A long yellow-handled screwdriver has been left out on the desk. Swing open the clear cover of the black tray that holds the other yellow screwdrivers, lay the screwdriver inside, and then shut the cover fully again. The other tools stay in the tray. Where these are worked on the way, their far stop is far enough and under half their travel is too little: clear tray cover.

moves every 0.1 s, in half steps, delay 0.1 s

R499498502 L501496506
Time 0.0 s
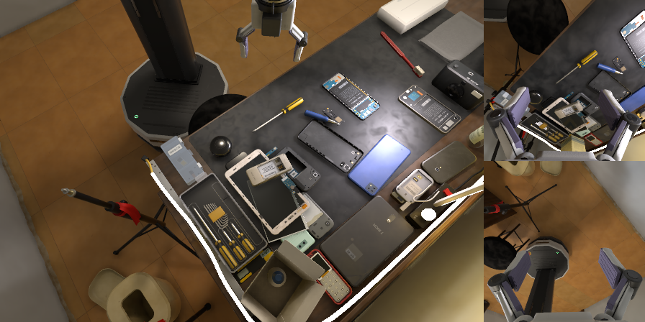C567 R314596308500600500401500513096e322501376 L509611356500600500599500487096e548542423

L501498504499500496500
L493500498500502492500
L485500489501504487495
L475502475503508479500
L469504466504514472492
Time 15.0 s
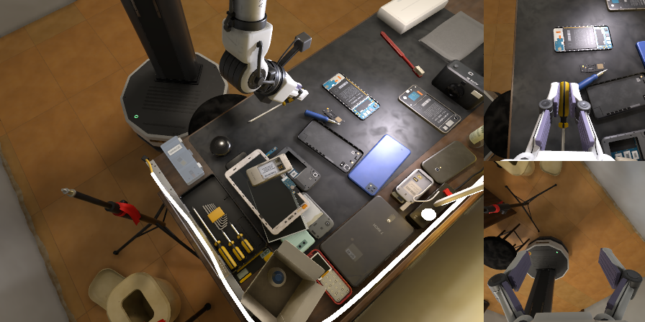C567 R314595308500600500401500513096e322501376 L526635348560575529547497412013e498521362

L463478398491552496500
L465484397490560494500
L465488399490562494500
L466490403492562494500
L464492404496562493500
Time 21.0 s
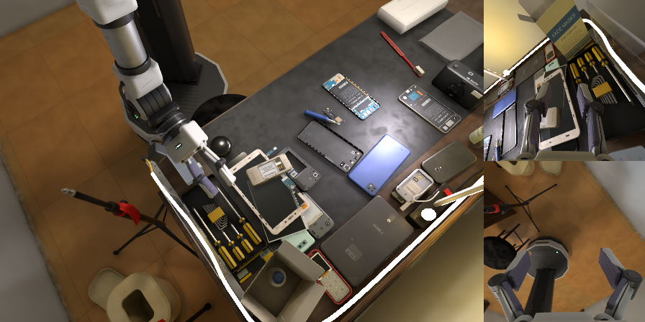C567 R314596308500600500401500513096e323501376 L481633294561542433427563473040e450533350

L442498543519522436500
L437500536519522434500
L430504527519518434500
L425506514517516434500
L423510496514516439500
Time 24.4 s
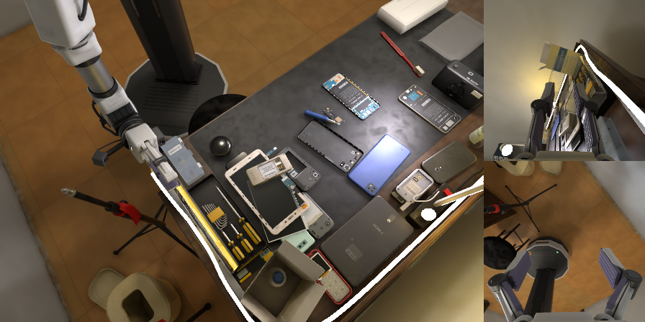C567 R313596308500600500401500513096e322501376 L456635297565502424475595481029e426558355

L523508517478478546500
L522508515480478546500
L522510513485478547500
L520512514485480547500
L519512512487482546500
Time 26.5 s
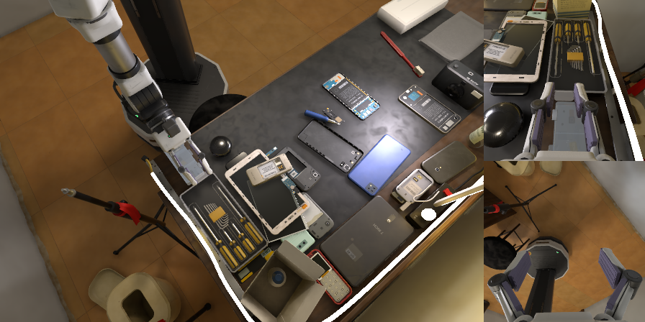C567 R314596308500600500401500513096e323501376 L468649304552553433421501439040e441542350

hold
L499492504
L499480506
L499462513500500500513
L498446525
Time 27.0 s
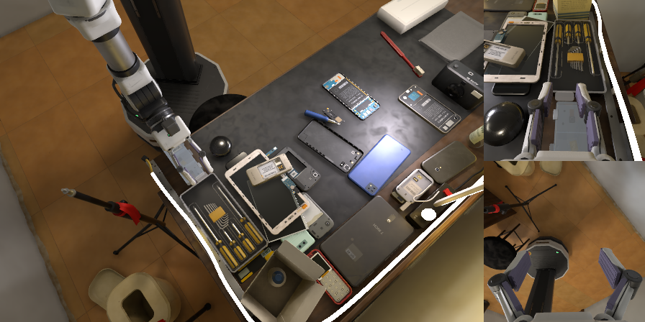C567 R314596308500600500401500513096e323501376 L468647305552553433421501439035e440538351

L498436535500498500517
L500434541
L501442539
L501460531
L502476518
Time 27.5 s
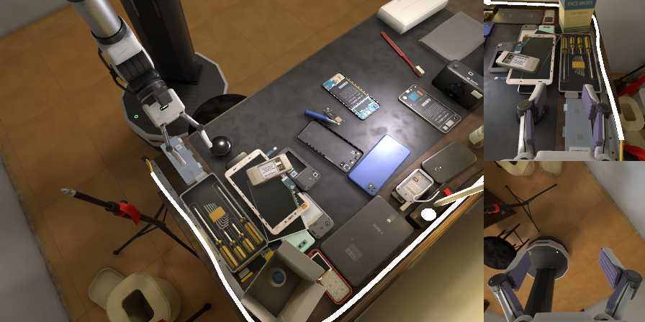C567 R314596308500600500401500513096e322501376 L467632314552553433421501439054e437524353

L502490508
L501496504
hold
hold
hold
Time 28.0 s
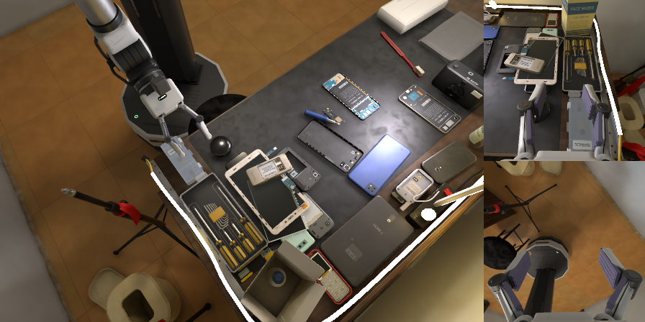C567 R314596308500600500401500513096e323501376 L467630315553553434421501438054e437522354

hold
hold
hold
hold
hold
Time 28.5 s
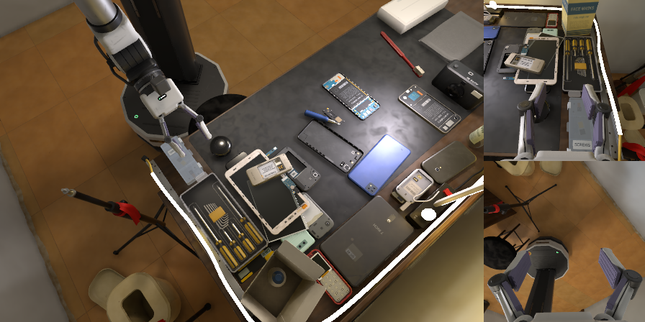C567 R314596308500600500401500513096e323501376 L467630315553553434421501438054e437523354

done
